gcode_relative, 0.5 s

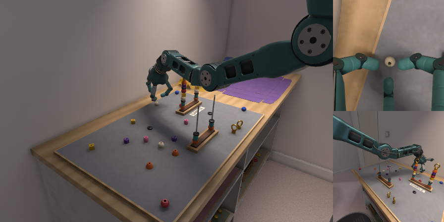R 713 -232 55, 15 -12 -98, -97 16 -17, 34, tips 0 -25 136, 22 13 137, -22 13 136. Base. Camera 45 607 510, 53 -73 -44, -80 -59 2

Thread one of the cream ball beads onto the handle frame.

G91 G1 X0.2 Y0.7 Z-35.2 A0.0 B0.0 C-0.5 S33.9
